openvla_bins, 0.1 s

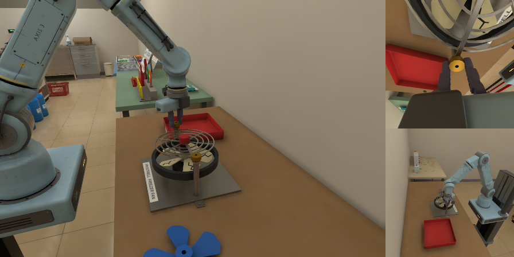R -48 -25 755, 1 91 42, -72 30 -63, 25. Base. Camera 429, -2 -91 -41

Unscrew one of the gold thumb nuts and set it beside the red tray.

126 128 129 127 87 108 57 128 128 128
